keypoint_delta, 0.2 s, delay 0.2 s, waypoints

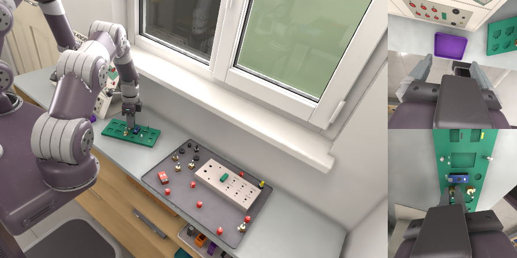R -181 724 886, 1 100 0, -5 0 -100, 14. L -405 646 923, 0 100 0, 79 0 -61, 94. Base. Camera 1507, 8 63 77, 99 -13 0

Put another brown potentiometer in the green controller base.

R527449474500500501500500501 L501499500499500499498500498 B501501500
